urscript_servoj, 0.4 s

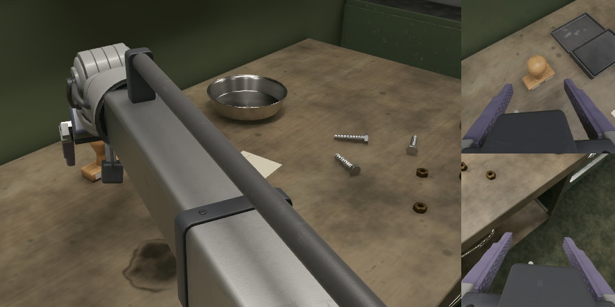R joints 0 76 76 0 -55 0, 739 -169 42, 57 0 -82, 0 -100 0, 80. L joints 22 149 190 5 -49 -7, 886 489 57, 63 19 -76, 29 -96 0, 80. Torso joints 648. Camera 157 346 475, 86 -5 -50, -6 -100 1
servoj([-0.0004, 0.076, 0.076, -0.0002, -0.9598, 0.0007]) # right
rq_move(0) # right
servoj([0.3799, 0.149, 0.190, 0.0794, -0.8608, -0.1178]) # left
rq_move(0) # left
set_torso([0.648])

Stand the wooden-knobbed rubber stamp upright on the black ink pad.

servoj([-0.0007, 0.076, 0.076, -0.0009, -0.9608, 0.0013]) # right
servoj([0.3739, 0.175, 0.216, 0.0700, -0.9117, -0.1097]) # left
rq_move(73) # left
